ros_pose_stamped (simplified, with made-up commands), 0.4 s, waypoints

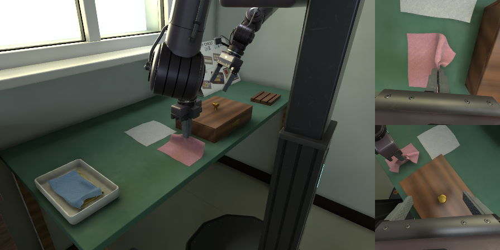R 274 -182 183, 27 38 -88, 82 -57 0, 110. L 261 51 59, 0 0 -100, -8 -100 0, 2. Base. Camera -196 668 482, 53 -72 -45, -81 -59 0
right_pose: {position: {x: 0.2743, y: -0.1816, z: 0.1834}, orientation: {x: -0.861, y: -0.448, z: -0.214, w: 0.110}}
right_gripper: {position: 0.1100}
left_pose: {position: {x: 0.2612, y: 0.0506, z: 0.0589}, orientation: {x: -0.999, y: 0.039, z: 0.000, w: 0.000}}
left_gripper: {position: 0.0024}
base: {forward: 0.0000, left: 0.0000, turn_left: 0.000}

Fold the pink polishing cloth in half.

right_pose: {position: {x: 0.2743, y: -0.1815, z: 0.1834}, orientation: {x: -0.861, y: -0.448, z: -0.213, w: 0.110}}
left_pose: {position: {x: 0.2625, y: 0.0684, z: 0.0658}, orientation: {x: -0.998, y: 0.039, z: 0.001, w: -0.040}}
left_gripper: {position: 0.0011}
base: {forward: -0.0001, left: 0.0000, turn_left: 0.000}
